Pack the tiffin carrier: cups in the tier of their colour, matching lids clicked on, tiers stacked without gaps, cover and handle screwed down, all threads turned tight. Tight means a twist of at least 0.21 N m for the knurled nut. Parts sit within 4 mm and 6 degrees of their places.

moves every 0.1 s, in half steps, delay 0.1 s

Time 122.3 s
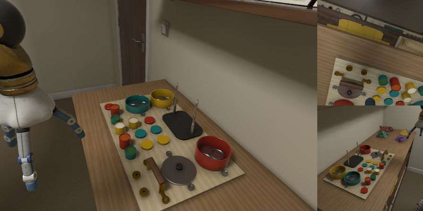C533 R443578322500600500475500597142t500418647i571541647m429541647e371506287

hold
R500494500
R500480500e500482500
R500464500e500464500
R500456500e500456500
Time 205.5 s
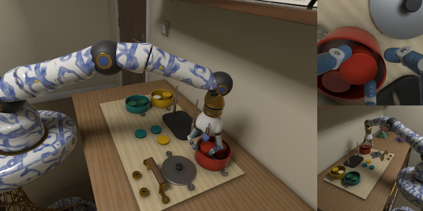C533 R548623376499600500436499577052t500465647i525515646m468519647e468546379

hold
R502512499
R504524499
R502524499
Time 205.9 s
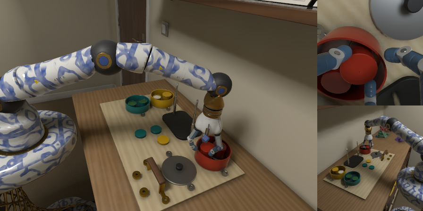C533 R548625376500600500436500576052t500465647i525515646m468519647e468546379

R500518500
R500510500
R500504500
hold
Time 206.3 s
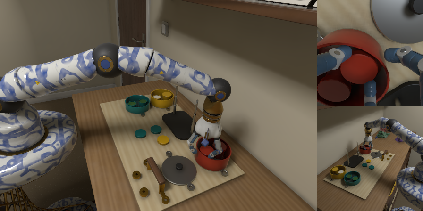C533 R548629376500600500436500576052t500465647i525515646m468519647e469548378

hold
Rt500504499m504496499
Rt500501500m501499500
Rt500499500m499500500
Rt500498500i501501500m499500500
Rt500498500i502501500m498500500
Rt500498500i503502500m498501500
Rt500496500i504502500m496502500
Rt500497500i505502500
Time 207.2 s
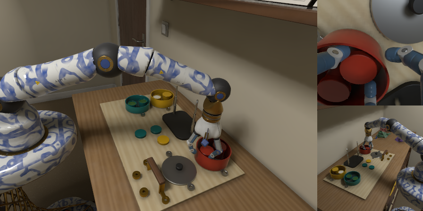C533 R548629376500600500436500576056t500462647i526516646m466520647e469548379

Ri506503501m499500500
Ri505503501m502499500
R500496500t500501500
R500480500i502501500
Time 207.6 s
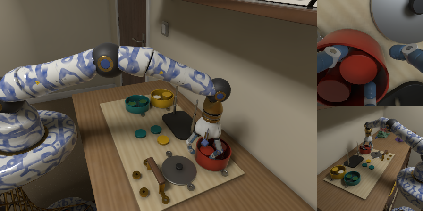C533 R548629376500600500436500576064t500459647i532519647m464521647e469548379

R501464502
R498464509504500501500
R498476515509500502500
R497488526516500504500
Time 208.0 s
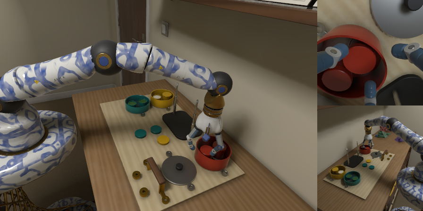C533 R548623377500600502436499576064t500460647i534520647m465520647e468546378

R495498536520500505500
R495506535518500505500
R498512521513500503500
R498512509
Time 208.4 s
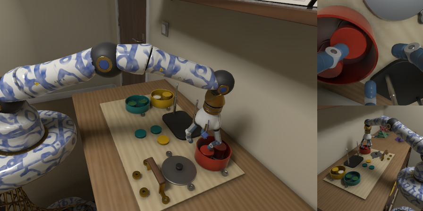C533 R547622384497599514436488576064t500460647i534520647m465520647e469548377

R499510502
R501508502
R501506502
R500506500
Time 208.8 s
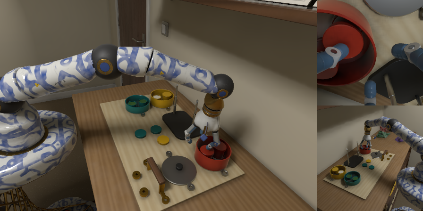C533 R547624385496599516436485575064t500460647i534520647m465520647e469548376

R500510500t500499500
R498514501
R499518502t500498500
R499520502
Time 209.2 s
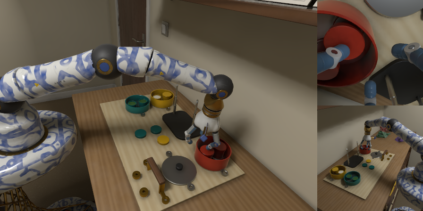C533 R547625385497599516436486575063t500462646i534520647m465520647e469548376

R499524502503500503500t500497501
Rt500496502
R497522503t500495502
Rt500494503
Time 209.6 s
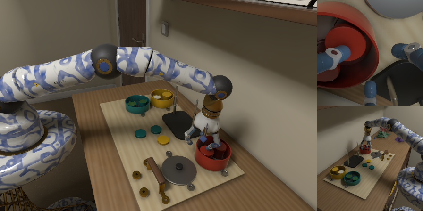C533 R547625385498599515436487576062t500463645i534520647m465520647e469548376

Rt500493503
R497516503t500491503i502501500m498501500
R497500503t500490503
R491480507504500505500t500489503
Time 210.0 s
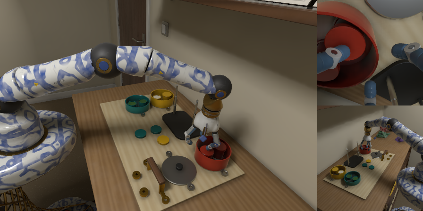C533 R547625385498599515436488576063t500462646i534520647m465520647e469548377

R463472516498500507500m499500500e477452523
R427474530491498507500t500500499
R409482539489498507500t500505499
R405492540488500508500t500506499
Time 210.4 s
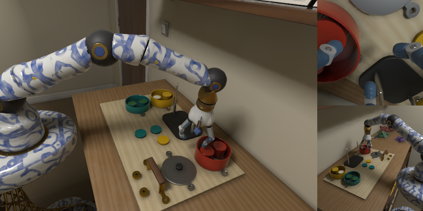C533 R539621389495599512436487576071t500452648i536521647m464521647e464537381

R407504540486500508500t500504499
R407514540486498508500
R417534537488498508500
R431552529489500507500
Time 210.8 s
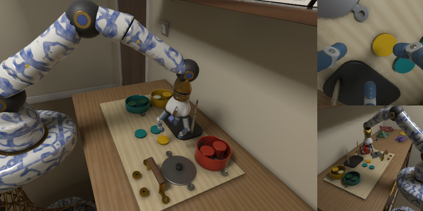C533 R518622397491600503436492577067t500458647i536521647m464521647e452523390

R459554517493500506500
R481546507
R494526502
hold
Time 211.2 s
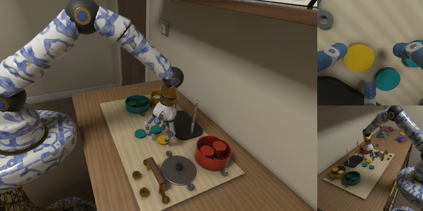C533 R509633401487599498436494577067t500458647i536521647m464521647e451523394

hold
hold
R500516500
R500530500498498501500
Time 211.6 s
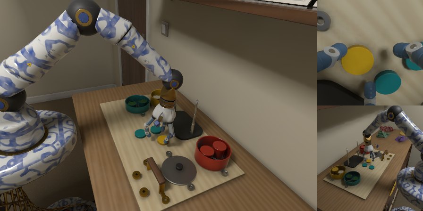C533 R508634401487599498436493577067t500458647i536521647m464521647e451524394

R500530500
R500522500500500500500
R500510500
hold
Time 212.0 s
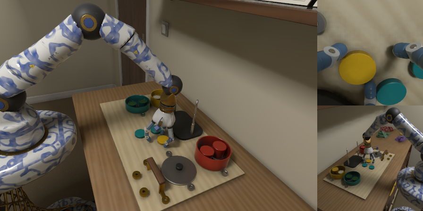C533 R508639401487599497436494576067t500458647i536521647m464521646e454527395

hold
Rt500505500i495497500m504497500
Rt500511500i490494500m509494500
Rt500512500i490494500m510494500
Rt500505500i496497500m510494500
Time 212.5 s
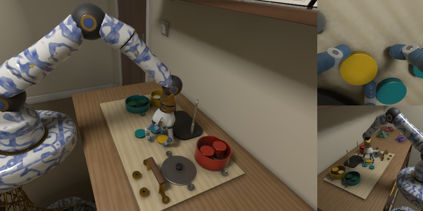C533 R509640402487599498436493576057t500465647i530517647m466520647e454527395

Rt500498500i496498500m499500500
Rt500504499i497498499m505496499
Rt500506498i496498498m506496498
Rt500507498
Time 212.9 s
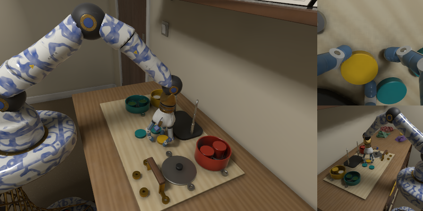C533 R509639402487599498436493576052t500466647i525514646m466520647e454527395

R498490499i498499499m507495498
R498470499
R498444509t500504499e477476508
R497424526m505493499
